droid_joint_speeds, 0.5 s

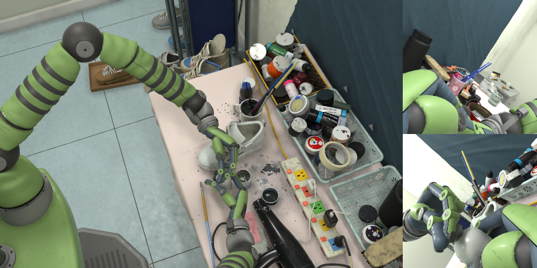R joints 19 59 19 98 -107 -50 111, 612 16 884, -42 89 -16, 90 43 1, 14, tips 13 31 148, 24 65 143, 6 56 142. L joints 3 49 2 96 -102 -59 104, 629 -11 942, -41 -83 -38, -84 50 -19, 0, tips 21 -41 146, 15 -47 143, 7 -33 73. Torso joints 416. Camera 470 -564 2106, 11 52 -85, 94 -32 -7

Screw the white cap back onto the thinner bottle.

[-0.25, 0.23, -0.21, -0.67, -0.60, -0.70, 0.54, 1.00, 0.000, 0.000, 0.000, 0.000, 0.000, 0.000, 0.000, 0.000, 0.000, -0.11, 0.35, -0.08, -0.75, -0.54, -0.66, 0.42, 1.00, 0.001, -0.003, 0.000, 0.001, 0.003, -0.001, 0.000, -0.002, -0.008, 0.000]
